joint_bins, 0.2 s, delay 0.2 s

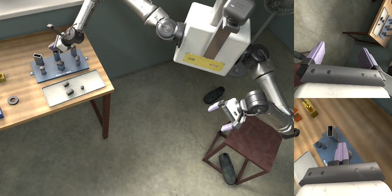R joints 52 119 -98 104 26 -41 -65, 157 -820 118, 18 -74 -65, -98 -22 -1, 0. L joints 72 38 -49 126 89 -88 -125, 427 79 318, 17 -54 -82, -51 -77 40, 94. Torso joints 323. Camera 968 -264 1175, -53 2 -85, -22 96 16

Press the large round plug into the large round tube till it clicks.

125 132 132 129 131 127 125 0 128 127 128 128 128 128 128 255 128
